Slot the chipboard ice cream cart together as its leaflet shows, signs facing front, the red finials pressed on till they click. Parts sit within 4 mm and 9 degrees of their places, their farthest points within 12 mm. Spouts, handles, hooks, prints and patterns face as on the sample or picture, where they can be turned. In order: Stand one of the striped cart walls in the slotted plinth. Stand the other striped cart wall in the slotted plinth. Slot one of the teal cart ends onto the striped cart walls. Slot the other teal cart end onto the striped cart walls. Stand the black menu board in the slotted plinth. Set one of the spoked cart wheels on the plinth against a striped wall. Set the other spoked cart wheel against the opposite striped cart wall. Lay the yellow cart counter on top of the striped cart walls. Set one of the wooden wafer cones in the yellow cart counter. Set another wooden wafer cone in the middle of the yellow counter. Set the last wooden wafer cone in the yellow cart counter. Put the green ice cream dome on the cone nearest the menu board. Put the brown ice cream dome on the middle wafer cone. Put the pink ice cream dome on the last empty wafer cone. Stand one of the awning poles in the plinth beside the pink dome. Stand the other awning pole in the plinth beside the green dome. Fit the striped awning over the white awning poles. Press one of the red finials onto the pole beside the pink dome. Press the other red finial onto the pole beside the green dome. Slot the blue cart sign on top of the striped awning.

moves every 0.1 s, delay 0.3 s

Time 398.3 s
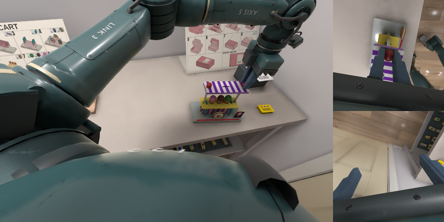C553 R608532254500600500432500574110e619506186 L566575341500600500501500400016e491518331 E531553

L499516500
L499511500
L499506500
L500503500
L500501500499500501512
hold
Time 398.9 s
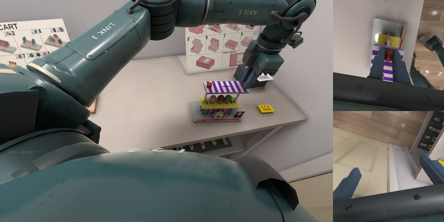C553 R608532254500600500432500574110e619506186 L566575341500600500501500400016e491518331 E531553

L500500500
hold
L500497500
L500486500
L497473500
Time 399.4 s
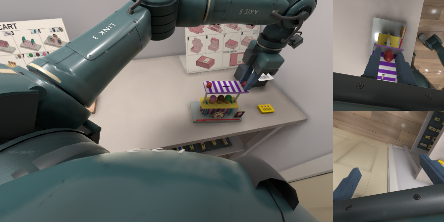C553 R608531254500600500432500574110e619506186 L565575340499600499501499400028e491518330 E531553

L482471502
L465479505500499500500
L454493507500498500500
L448504507500498500500e448494518
L447509506
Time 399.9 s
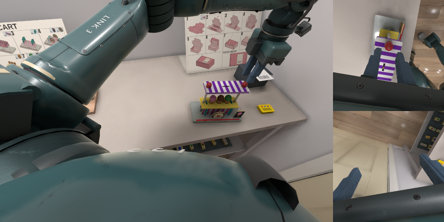C553 R608532254500600500432500574110e619506186 L562565341499600499500499400028e488513331 E531553

L446510506499498500500
L447509506
L447509507499498501500
L447510507
L447510507500499501500
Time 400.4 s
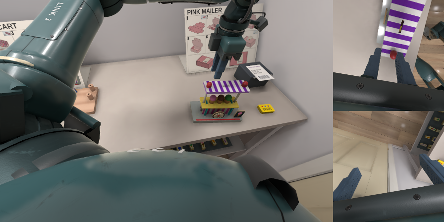C553 R608531254500600500432500574110e619506186 L535566344500600500504500400028e460510340 E531553

L447509507500499500500
L447509507500498500500e451508489
L448509506e451508485
L449509507499498500500e454510482
L449509507
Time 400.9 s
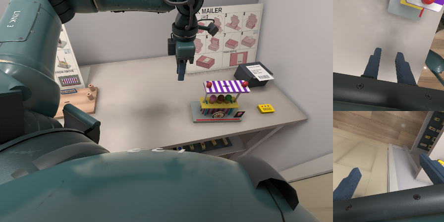C553 R608531254500600500432500574110e619506186 L506571348500600500506500400028e431515339 E531553

L448509507500498501500
L448509507
L448509507500499500500
L447510507500498500500
L449509508
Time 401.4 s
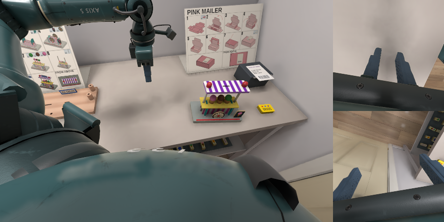C553 R608531254500600500432500574110e619506186 L477576352500600499510499401028e406521328 E531553

L449509508
L448509508500498500500
L448509508
L448509508501498501500
L448509509
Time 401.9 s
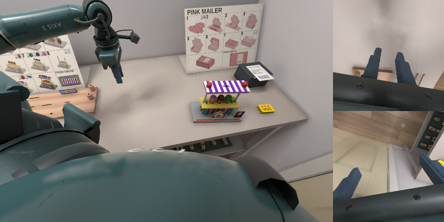C553 R608531254500600500432500574110e619506186 L448581356500600499512499401028e388530311 E531553

L448509508500499500500e491512478
L447509508500498500500
L447509508
L448509508500499501500
L448509508501498501500
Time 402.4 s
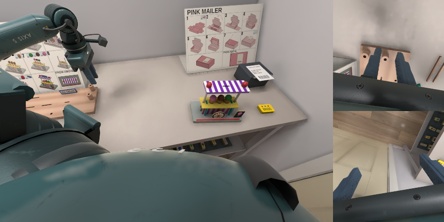C553 R608531254500600500432500574110e619506186 L419586360500600499515499401028e379536296 E531553

L449511508501498501500e498504493
L451514508500498501500e500504498
L465520506500499500500
L480523503
L492516501
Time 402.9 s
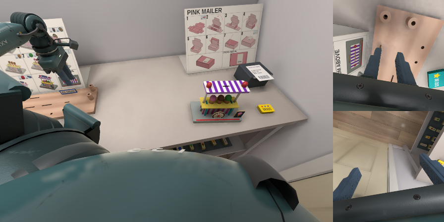C553 R608531254500600500432500574110e619506186 L390591364500600500519500402028e377539290 E531553

hold
hold
hold
L501509500500499500487
L501519500500498500500
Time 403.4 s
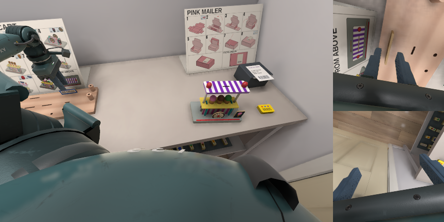C553 R608532254500600500432500574110e619506186 L379600365500600500520500402028e377539290 E531553

L501520499
L500514499
L500507499
L500502500
hold
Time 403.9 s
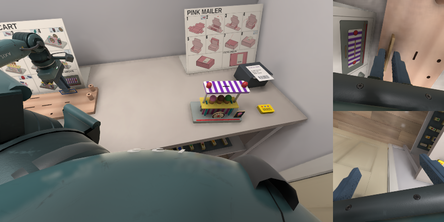C553 R608532254500600500432500574110e619506186 L380606365500600500521500402015e377539291 E531553

L500500500500500500485
hold
hold
hold
L500498500
